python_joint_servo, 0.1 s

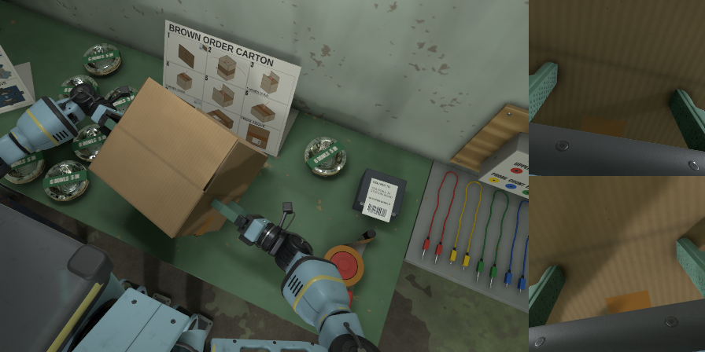R joints 68 70 -100 108 17 44 -76, 362 -188 180, 22 98 0, 37 -8 -93, 110. L joints 44 32 -38 77 -48 81 -25, 435 109 181, -24 -97 -1, -39 9 92, 110. Torso joints 503. Base. Camera 121 -407 1054, 37 17 -91, 41 -91 0
right.servo_j([1.187, 1.228, -1.745, 1.892, 0.296, 0.769, -1.322])
right.gripper.move(0.110)
left.servo_j([0.759, 0.552, -0.659, 1.340, -0.831, 1.413, -0.430])
left.gripper.move(0.110)
torso.move(0.503)
base.move(0.000, 0.000, 0.000)

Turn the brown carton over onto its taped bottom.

right.servo_j([1.181, 1.187, -1.692, 1.903, 0.232, 0.720, -1.466])
left.servo_j([0.771, 0.530, -0.631, 1.333, -0.867, 1.450, -0.622])
